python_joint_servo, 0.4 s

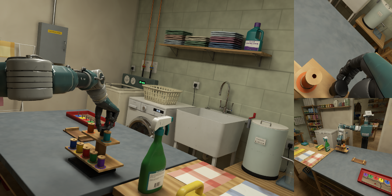R joints 121 70 -119 106 82 -54 30, 559 -297 161, -1 0 -100, 99 16 -1, 26, tips 13 26 124, 24 67 125, 6 67 125, -10 42 56, -22 41 52. Torso joints 675. Base. Camera -58 -1075 454, 73 67 -15, 68 -72 15
arm.servo_j([2.104, 1.227, -2.084, 1.851, 1.426, -0.947, 0.521])
arm.gripper.move(0.026)
arm.move_thumb(0.013, 0.026, 0.124)
arm.move_index(0.024, 0.067, 0.125)
arm.move_middle(0.006, 0.067, 0.125)
arm.move_ring(-0.010, 0.042, 0.056)
arm.move_little(-0.022, 0.041, 0.052)
torso.move(0.675)
base.move(0.000, 0.000, 0.000)

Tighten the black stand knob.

arm.servo_j([1.982, 1.060, -1.953, 1.905, 1.101, -1.452, 1.540])
arm.gripper.move(0.011)
arm.move_thumb(0.018, 0.038, 0.121)
arm.move_index(0.023, 0.061, 0.123)
arm.move_middle(0.006, 0.062, 0.123)
arm.move_ring(-0.011, 0.043, 0.056)
arm.move_little(-0.021, 0.042, 0.051)
base.move(0.000, 0.000, 0.001)
